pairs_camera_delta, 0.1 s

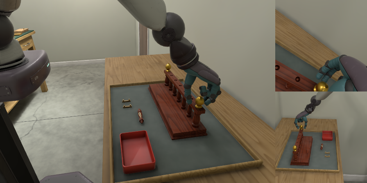R 184 25 528, 0 88 47, 100 -4 8, 36, tips 15 21 125, 23 72 126, 6 72 126, -10 40 66, -21 39 59. Base. Camera 1265, -2 -88 -48

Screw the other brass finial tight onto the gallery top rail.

position x=+2 y=-3 z=-2 rotation rx=+0.1 ry=-24.1 rz=-14.0 grip=-1 thumb thumb_x=+0 thumb_y=+0 thumb_z=+0 index index_x=+0 index_y=+0 index_z=+0 middle middle_x=+0 middle_y=+0 middle_z=+0 ring ring_x=+0 ring_y=+0 ring_z=+0 little little_x=+0 little_y=+0 little_z=+0 | base forward=+0 left=+0 turn_left=+0.0
